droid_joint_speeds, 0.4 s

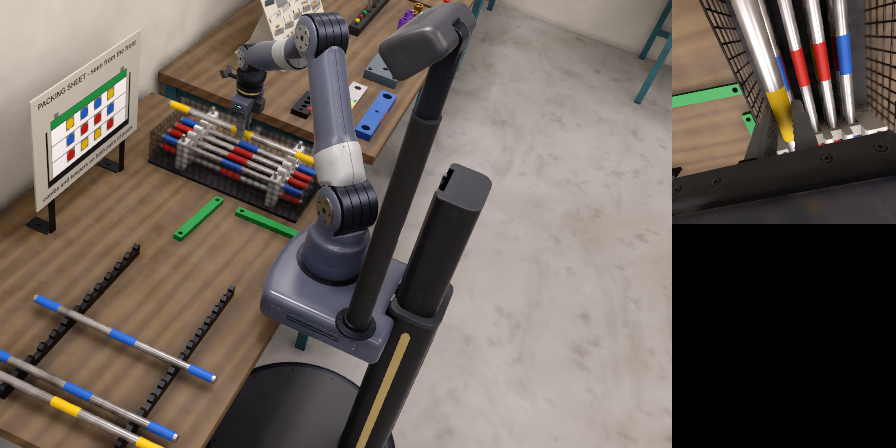R joints 38 43 79 0 58 -39, 454 -302 984, 0 0 -100, 2 -100 0, 19. Torso joints 573. Base. Camera -186 1260 2137, 16 -75 -64, -91 -36 21

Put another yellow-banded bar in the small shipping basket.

[-0.05, 0.29, -0.01, 0.00, -0.28, 0.05, 1.00, 0.000, 0.000, 0.000, 0.000]
